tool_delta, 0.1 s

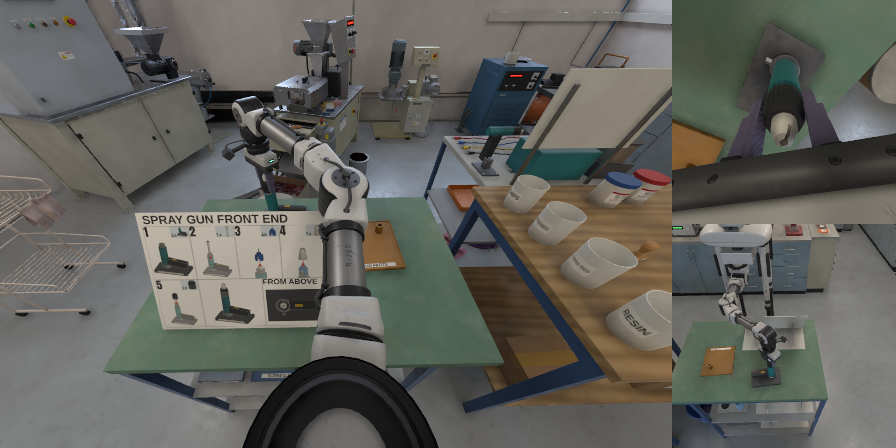R -225 427 610, -1 100 -1, -73 1 68, 37. Base. Camera 593, 0 70 71, 100 0 0

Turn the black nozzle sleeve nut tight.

R500500500501499558463 B500500500
